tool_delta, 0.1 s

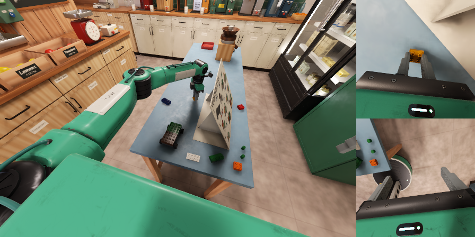R 505 301 129, 0 100 0, 95 0 -30, 110. L 119 535 645, 0 100 0, 26 0 -97, 24. Base. Head 17 50. Camera 573, 0 77 64, 100 0 0

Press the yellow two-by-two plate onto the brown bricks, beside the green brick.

R500500500500500500500 L477529473500500509491 B500500500
